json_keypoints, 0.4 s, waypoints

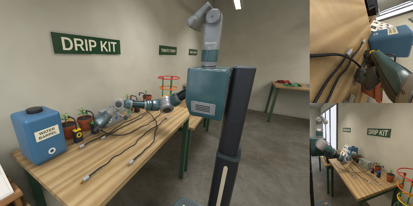R 664 172 33, 55 0 -83, -2 100 -2, 2, tips 16 35 106, 18 58 107, 7 45 62, -10 43 55, -22 42 51. Base. Camera -90 726 513, 48 -82 -31, -86 -51 2
{"arm": {"points": [597.9, 172.4, 133.2, 664.2, 161.4, 33.2, 663.7, 183.1, 32.8], "thumb": [16.4, 34.8, 105.5], "index": [18.5, 57.8, 107.0], "middle": [6.7, 45.3, 62.1], "ring": [-9.8, 43.3, 55.4], "little": [-22.1, 41.9, 50.7]}, "base": [0.0, 0.0, 0.000]}

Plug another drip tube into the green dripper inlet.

{"arm": {"points": [602.9, 171.5, 137.8, 670.1, 161.8, 38.3, 669.6, 181.8, 38.1], "thumb": [20.3, 53.8, 95.1], "index": [23.4, 38.9, 93.4], "middle": [6.7, 45.0, 62.7], "ring": [-9.8, 43.5, 55.2], "little": [-21.8, 41.9, 50.9]}}
